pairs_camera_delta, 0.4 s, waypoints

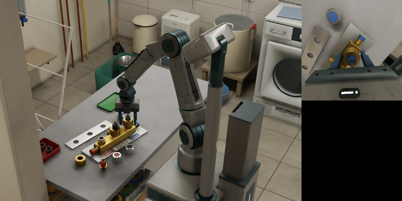R -108 102 2240, 1 84 54, 100 1 -3, 56. Base. Camera 1387, 0 -84 -55

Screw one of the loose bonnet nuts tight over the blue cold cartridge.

position x=+0 y=+0 z=+0 rotation rx=-0.3 ry=-48.5 rz=-31.4 | base forward=+0 left=+0 turn_left=+0.0
